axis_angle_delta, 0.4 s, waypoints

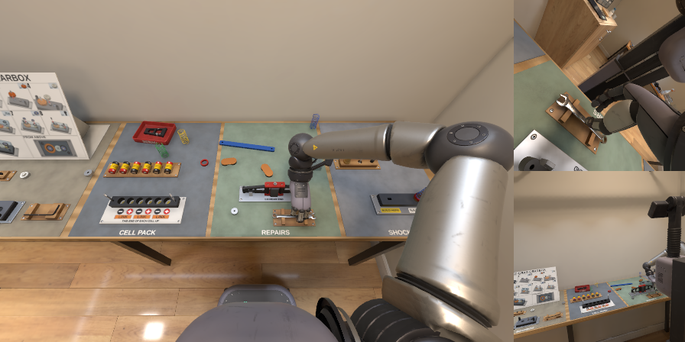R 358 -128 56, -4 0 -100, -100 1 4, 19, tips 13 24 104, 20 55 106, 5 55 105, -8 34 55. Base. Head 0 56. Camera 122 -1 620, 56 0 -83, 0 -100 0

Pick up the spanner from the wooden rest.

position: 0.0 0.1 -4.2; rotation: 0.06 0.08 1.00 1.4; gripper: 1.9; thumb: 0.0 -0.1 0.0; index: 0.0 0.0 0.0; middle: 0.0 0.0 0.0; ring: 0.0 0.0 0.0
base: 0.0 0.0 0.0
head: -0.1 -0.1
